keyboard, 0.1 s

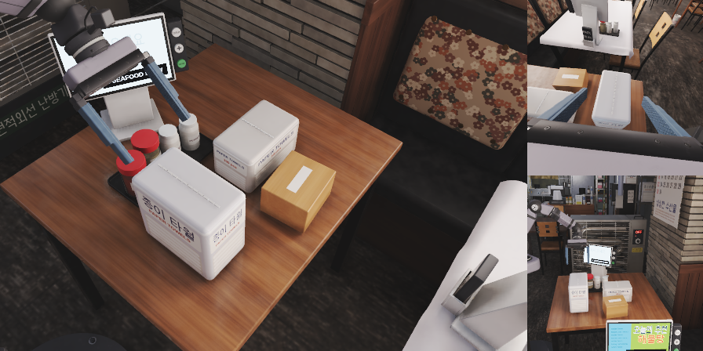R -167 581 553, 59 67 -45, -61 1 -79, 128. Camera 1611, 4 78 63, 100 -5 0

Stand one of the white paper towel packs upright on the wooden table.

> f8
